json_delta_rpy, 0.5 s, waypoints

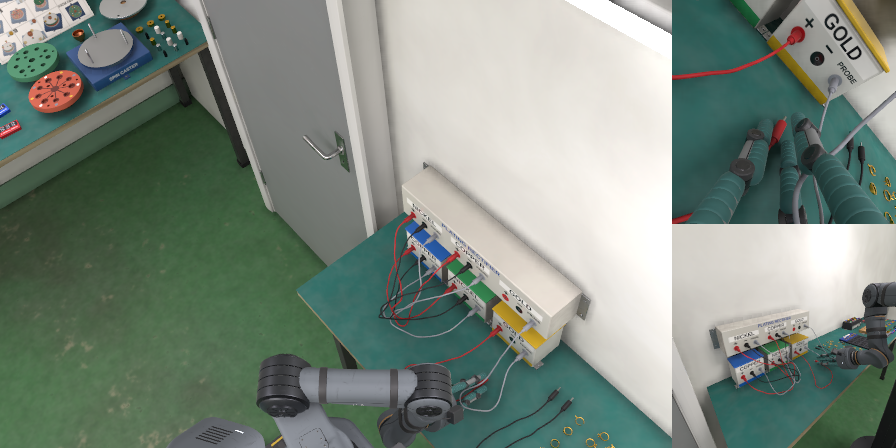R 87 -448 827, 2 -88 -47, 0 -47 88, 25. Base. Camera -430 100 2564, 53 -27 -80, -60 -79 -14

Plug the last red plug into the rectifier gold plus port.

{"arm": {"position": {"x": 0.7, "y": -2.8, "z": -6.6}, "rotation": {"roll": 0.0, "pitch": 0.0, "yaw": 0.3}, "grip": 0.06}}
